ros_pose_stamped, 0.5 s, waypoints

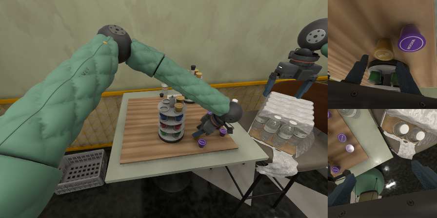R 669 -399 301, 0 0 -100, 0 -100 0, 110. L 651 -96 68, 23 51 -83, -91 42 0, 55. Base. Camera 149 6 566, 80 12 -59, 14 -99 -1
right_pose: {position: {x: 0.6692, y: -0.3995, z: 0.3012}, orientation: {x: 1.000, y: 0.000, z: -0.001, w: 0.000}}
right_gripper: {position: 0.1100}
left_pose: {position: {x: 0.6512, y: -0.0960, z: 0.0679}, orientation: {x: -0.516, y: 0.805, z: 0.157, w: 0.246}}
left_gripper: {position: 0.0545}
base: {forward: 0.0000, left: 0.0000, turn_left: 0.000}

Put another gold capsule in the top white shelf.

right_pose: {position: {x: 0.6694, y: -0.3994, z: 0.3012}, orientation: {x: 1.000, y: 0.000, z: -0.001, w: 0.001}}
left_pose: {position: {x: 0.6520, y: -0.0957, z: 0.0443}, orientation: {x: -0.512, y: 0.808, z: 0.157, w: 0.247}}
